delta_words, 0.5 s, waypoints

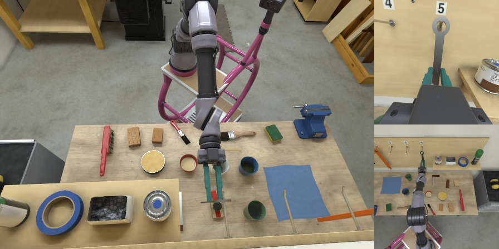R 107 591 112, 5 15 -99, -100 0 -5, 19. Camera 1010, 4 86 51, 100 -5 0

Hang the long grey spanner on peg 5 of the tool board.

R right 4 down 10 near 36 tipnear 8 close 19
